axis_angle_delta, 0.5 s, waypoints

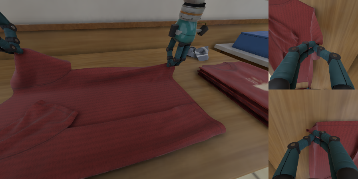R 549 -152 882, 14 5 -99, -96 -23 -15, 0, tips 0 -4 146, 12 6 147, -12 7 146. L 454 335 970, 9 2 -100, 98 20 9, 0, tips 0 7 146, 12 -2 146, -12 -3 147. Base. Head 0 42. Camera 192 0 1051, 74 0 -67, 0 -100 0

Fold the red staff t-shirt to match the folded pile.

right position: -3.1 -0.7 -0.1; rotation: 0.27 -0.96 0.00 4.2; thumb: 0.0 2.8 -1.9; index: 0.0 -2.1 -1.1; middle: 0.0 -2.1 -1.1
left position: -7.7 -1.6 -0.5; rotation: 0.17 -0.98 0.03 1.6; thumb: 0.0 -2.8 -1.8; index: 0.0 2.0 -1.2; middle: 0.0 2.3 -1.3
